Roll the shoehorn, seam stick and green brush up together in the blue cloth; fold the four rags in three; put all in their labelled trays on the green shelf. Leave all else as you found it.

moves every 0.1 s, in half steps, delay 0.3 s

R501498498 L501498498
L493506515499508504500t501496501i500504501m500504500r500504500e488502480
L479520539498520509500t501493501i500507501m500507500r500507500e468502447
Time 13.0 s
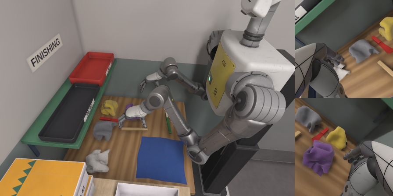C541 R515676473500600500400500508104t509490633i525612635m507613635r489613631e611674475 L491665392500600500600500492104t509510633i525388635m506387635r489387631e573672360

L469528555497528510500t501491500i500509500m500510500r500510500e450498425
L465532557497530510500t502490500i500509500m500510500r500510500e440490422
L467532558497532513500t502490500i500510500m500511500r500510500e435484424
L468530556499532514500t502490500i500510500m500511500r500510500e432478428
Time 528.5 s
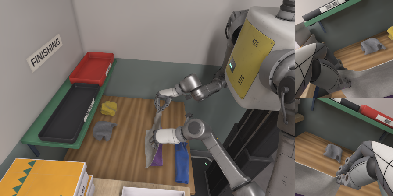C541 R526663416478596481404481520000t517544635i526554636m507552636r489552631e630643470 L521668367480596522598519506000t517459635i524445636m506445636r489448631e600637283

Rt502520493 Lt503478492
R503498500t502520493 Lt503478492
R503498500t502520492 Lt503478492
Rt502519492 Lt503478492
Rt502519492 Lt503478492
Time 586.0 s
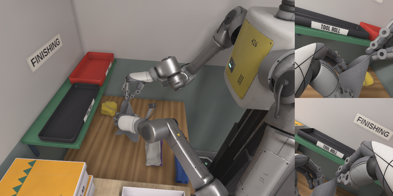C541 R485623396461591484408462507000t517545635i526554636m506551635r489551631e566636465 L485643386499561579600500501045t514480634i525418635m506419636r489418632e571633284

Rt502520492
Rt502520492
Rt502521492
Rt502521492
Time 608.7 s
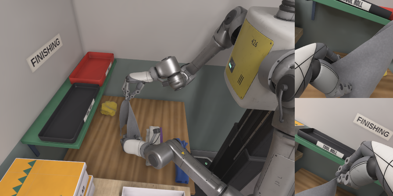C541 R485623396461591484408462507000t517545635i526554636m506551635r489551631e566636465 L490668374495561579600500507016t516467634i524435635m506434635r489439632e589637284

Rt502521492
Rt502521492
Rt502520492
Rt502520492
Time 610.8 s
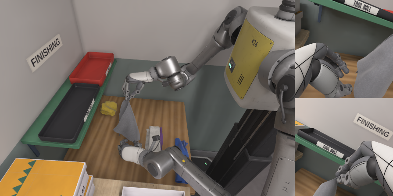C541 R485623396461591484408462507000t517545635i526554636m506551635r489551631e566636465 L489668365495561579600500507024t515469634i524429635m506430635r489429631e589632276

Rt502521492
Rt502520492
Rt502520492
Rt502521492
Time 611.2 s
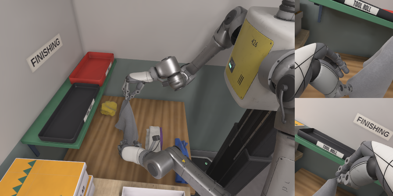C541 R485623396461591484408462507000t517545635i526554636m506551635r489551631e566636465 L489668365495561579600500507024t515469634i524429635m506430635r489429631e589632276

Rt502521492
Rt502520492
Rt502520492
Rt502521492
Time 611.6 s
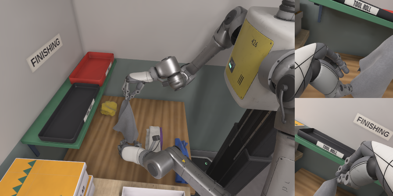C541 R485623396461591484408462507000t517545635i526554636m506551635r489551631e566636465 L489668365495561579600500507024t515469634i524429635m506430635r489429631e589632276

Rt502521492
Rt502520492
Rt502520492
Rt502521492
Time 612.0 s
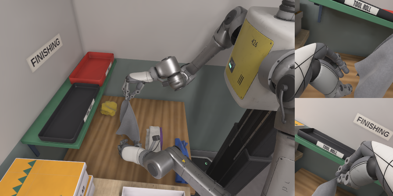C541 R485623396461591484408462507000t517545635i526554636m506551635r489551631e566636465 L489668365495561579600500507024t515469634i524429635m506430635r489429631e589632276

Rt502521492
Rt502520492
Rt502520492
Rt502521492
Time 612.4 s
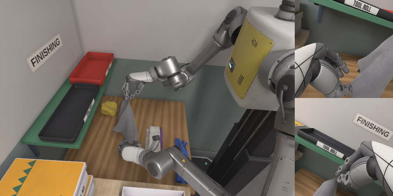C541 R485623396461591484408462507000t517545635i526554636m506551635r489551631e566636465 L489668365495561579600500507024t515469634i524429635m506430635r489429631e589632276

Rt502521492
Rt502520492
Rt502520492
Rt502521492
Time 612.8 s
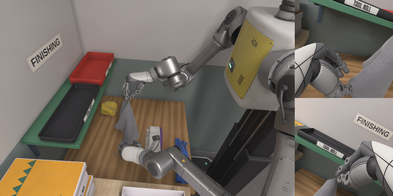C541 R485623396461591484408462507000t517545635i526554636m506551635r489551631e566636465 L489668365495561579600500507024t515469634i524429635m506430635r489429631e589632276

Rt502521492
Rt502520492
Rt502520492
Rt502521492
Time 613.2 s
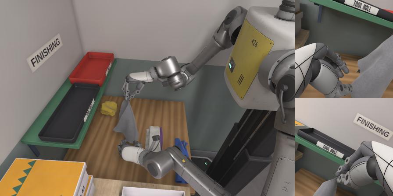C541 R485623396461591484408462507000t517545635i526554636m506551635r489551631e566636465 L489668365495561579600500507024t515469634i524429635m506430635r489429631e589632276

Rt502521492
Rt502520492
Rt502520492
Rt502521492
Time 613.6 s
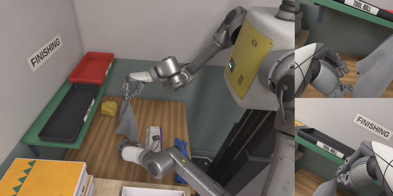C541 R485623396461591484408462507000t517545635i526554636m506551635r489551631e566636465 L489668365495561579600500507024t515469634i524429635m506430635r489429631e589632276

Rt502521492
Rt502520492
Rt502520492
Rt502521492
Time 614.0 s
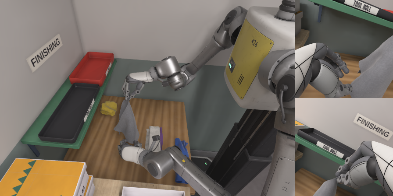C541 R485623396461591484408462507000t517545635i526554636m506551635r489551631e566636465 L489668365495561579600500507024t515469634i524429635m506430635r489429631e589632276

Rt502521492
Rt502520492
Rt502520492
Rt502521492
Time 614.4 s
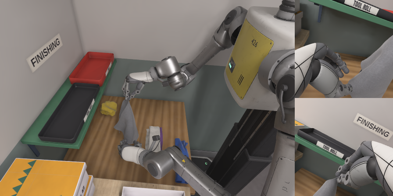C541 R485623396461591484408462507000t517545635i526554636m506551635r489551631e566636465 L489668365495561579600500507024t515469634i524429635m506430635r489429631e589632276

Rt502521492
Rt502520492
Rt502520492
Rt502521492
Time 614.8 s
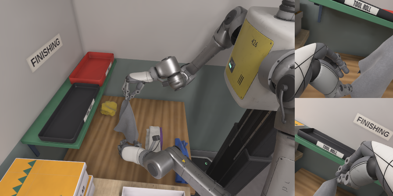C541 R485623396461591484408462507000t517545635i526554636m506551635r489551631e566636465 L489668365495561579600500507024t515469634i524429635m506430635r489429631e589632276

Rt502521492
Rt502520492
Rt502520492
Rt502521492
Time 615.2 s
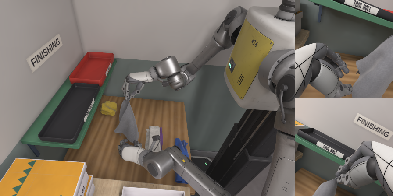C541 R485623396461591484408462507000t517545635i526554636m506551635r489551631e566636465 L489668365495561579600500507024t515469634i524429635m506430635r489429631e589632276

Rt502521492
Rt502520492
Rt502520492
Rt502521492
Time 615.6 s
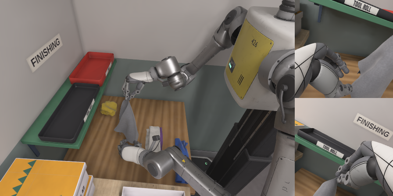C541 R485623396461591484408462507000t517545635i526554636m506551635r489551631e566636465 L489668365495561579600500507024t515469634i524429635m506430635r489429631e589632276

Rt502521492
Rt502520492
Rt502520492 L502496501t500501500i500499500m500498500r500498500
Rt502521492 L499482507503502502500t499505500i500495500m500495500r500495500
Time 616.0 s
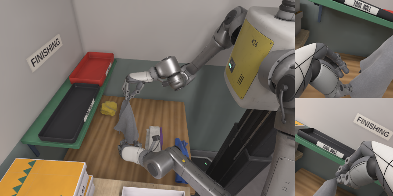C541 R485623396461591484408462507000t517545635i526554636m506551635r489551631e566636465 L489668365495561579600500507024t515469634i524429635m506430635r489429631e589632276

Rt502521492 L496466512508504506500t499508500i500492500m500492500r500492500
Rt502520492 L493458515511506509500t498510500i500490500m500490500r500490500
Rt502520492 L492456517511506509500t498510500i500490500m500489500r500489500
Rt502521492 L494458518511506509500t499508500i500492500r500492500
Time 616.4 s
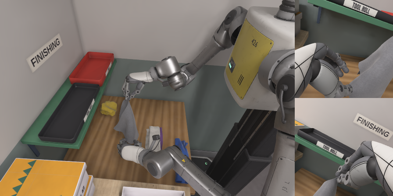C541 R485623396461591484408462507000t517545635i526554636m506551635r489551631e566636465 L488665366495560580600501506030t515472634i524426635m506426635r489426631e588632276

Rt502521492 L494460518514506508500
Rt502520492 L495462519514506508500
Rt502520492 L494464521511506509500
Rt502521492 L493466522511506509500
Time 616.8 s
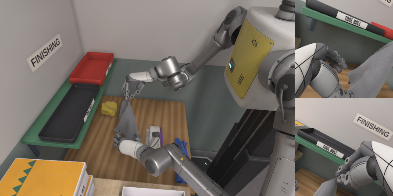C541 R485623396461591484408462507000t517545635i526554636m506551635r489551631e566636465 L487657369495553585600506502053t513484634i524414635m506414635r489413631e585631274

Rt502521492 L490466525514506508500
Rt502520492 L491466528515506510500
Rt502520492 L489464530515506510500
Rt502521492 L489466530515506510500
